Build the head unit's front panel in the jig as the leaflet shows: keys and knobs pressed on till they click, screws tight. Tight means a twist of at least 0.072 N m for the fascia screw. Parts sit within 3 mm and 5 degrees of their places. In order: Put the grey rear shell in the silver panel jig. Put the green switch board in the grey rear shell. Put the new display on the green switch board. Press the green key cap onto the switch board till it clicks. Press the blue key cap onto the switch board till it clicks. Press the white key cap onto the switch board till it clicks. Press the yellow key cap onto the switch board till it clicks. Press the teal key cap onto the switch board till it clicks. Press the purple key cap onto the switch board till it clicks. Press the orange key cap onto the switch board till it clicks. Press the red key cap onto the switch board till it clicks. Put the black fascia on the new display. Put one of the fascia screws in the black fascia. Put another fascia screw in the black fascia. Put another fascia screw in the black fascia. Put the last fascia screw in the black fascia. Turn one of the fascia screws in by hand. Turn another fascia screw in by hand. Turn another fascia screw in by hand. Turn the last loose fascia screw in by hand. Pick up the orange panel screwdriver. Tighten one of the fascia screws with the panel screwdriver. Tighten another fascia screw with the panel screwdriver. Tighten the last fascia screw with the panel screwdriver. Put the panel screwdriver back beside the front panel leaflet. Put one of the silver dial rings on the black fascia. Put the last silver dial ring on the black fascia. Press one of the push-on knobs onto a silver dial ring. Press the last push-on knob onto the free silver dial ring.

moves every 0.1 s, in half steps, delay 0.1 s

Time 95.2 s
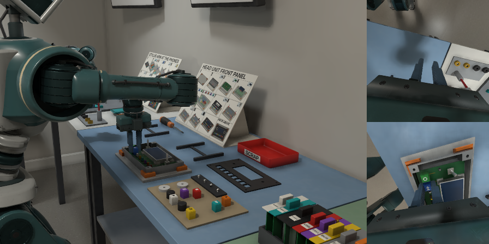C516 R454615573500600501589499546017e496549511 L401594649500600500452500588023e326542642

R500510500
R500504500500500500515
R500502500500500500508
hold
hold
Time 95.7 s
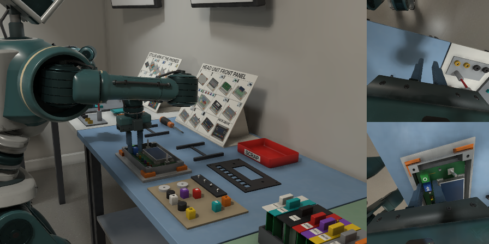C516 R454615573500600501589500546025e496549511 L401594649500600500452500588023e326542642

R500496500
R500488500
R501476498500500500519
R503458492
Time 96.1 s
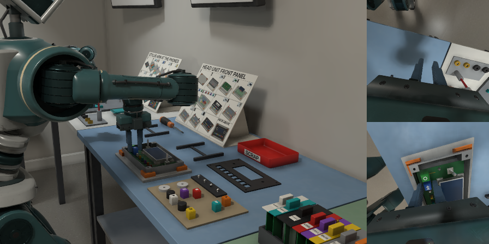C516 R454614573500600501589500546025e496549511 L401594649500600500452500588023e326542642

R508448481
R519460457
R530480431
R538494412
